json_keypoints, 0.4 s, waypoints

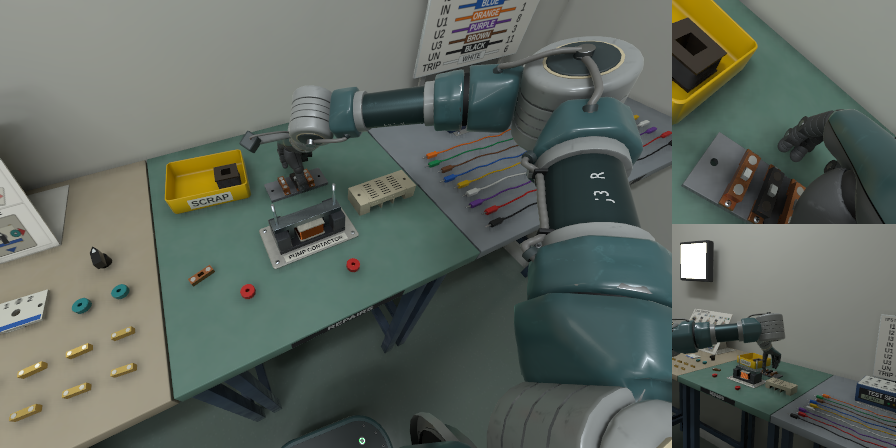R 626 -95 38, 0 0 -100, 99 12 0, 72, tips 15 4 124, 24 92 126, 7 90 125, -10 40 66, -22 39 59. Base. Camera 125 -27 483, 59 -20 -78, -32 -95 0
{"arm": {"points": [626.3, -94.9, 157.9, 580.5, -101.0, 37.9, 672.1, -89.6, 37.8], "thumb": [15.4, 3.9, 124.3], "index": [23.5, 91.8, 125.8], "middle": [6.6, 90.5, 125.5], "ring": [-9.9, 40.3, 65.9], "little": [-21.5, 38.9, 59.4]}, "base": [0.0, 0.0, 0.000]}

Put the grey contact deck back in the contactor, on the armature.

{"arm": {"points": [625.7, -95.7, 133.5, 585.7, -100.9, 13.5, 665.8, -91.0, 13.5], "thumb": [15.0, 10.1, 124.2], "index": [23.5, 88.9, 125.8], "middle": [6.5, 86.8, 125.0], "ring": [-9.9, 40.2, 65.1], "little": [-21.0, 39.0, 58.9]}, "base": [-0.1, 0.1, 0.000]}
